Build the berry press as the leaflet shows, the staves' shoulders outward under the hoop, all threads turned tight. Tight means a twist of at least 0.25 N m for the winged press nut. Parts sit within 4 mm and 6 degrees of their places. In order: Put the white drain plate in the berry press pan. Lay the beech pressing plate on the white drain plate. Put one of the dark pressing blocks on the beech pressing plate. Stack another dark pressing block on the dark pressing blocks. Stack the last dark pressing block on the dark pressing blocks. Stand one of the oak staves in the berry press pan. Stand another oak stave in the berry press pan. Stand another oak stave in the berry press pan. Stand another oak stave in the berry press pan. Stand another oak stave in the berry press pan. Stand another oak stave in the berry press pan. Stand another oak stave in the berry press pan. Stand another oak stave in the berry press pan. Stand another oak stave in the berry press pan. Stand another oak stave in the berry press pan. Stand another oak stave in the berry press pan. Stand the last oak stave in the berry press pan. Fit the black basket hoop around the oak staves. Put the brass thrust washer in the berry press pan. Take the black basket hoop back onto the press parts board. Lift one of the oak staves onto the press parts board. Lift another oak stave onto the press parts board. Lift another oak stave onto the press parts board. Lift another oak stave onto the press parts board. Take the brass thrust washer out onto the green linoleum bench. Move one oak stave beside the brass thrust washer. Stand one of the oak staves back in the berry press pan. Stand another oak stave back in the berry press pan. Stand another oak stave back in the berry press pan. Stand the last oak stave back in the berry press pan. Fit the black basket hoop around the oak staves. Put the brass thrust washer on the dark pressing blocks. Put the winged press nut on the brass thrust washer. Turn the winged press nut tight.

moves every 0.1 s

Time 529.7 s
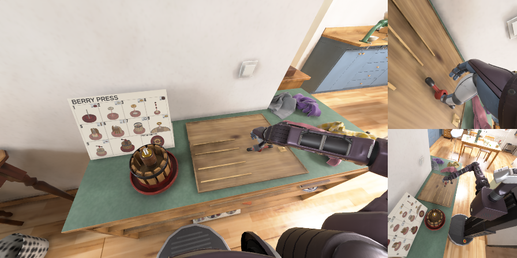C548 R578623345528596506480500598046t513510605i520569605m505569605r492534556l482533550e611553272

R524506505
R511503502500501499500
hold
R499499500
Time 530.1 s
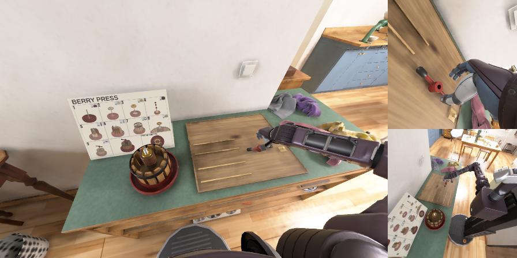C548 R585624346530595505482500598046t513510605i520569605m505569605r492534556l482533550e612553271

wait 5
R498499500
hold
hold
R499500500
hold
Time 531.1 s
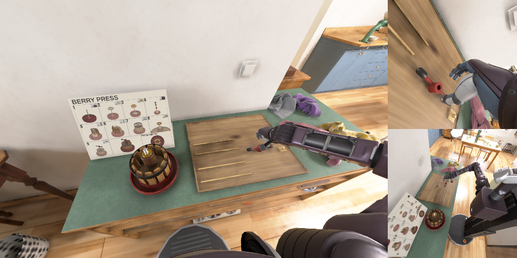C548 R585624346530595505482500598046t513510605i520569605m505569605r492534556l482533550e612553271

R500504500
R500510500
R500517500
R500523500501500499500
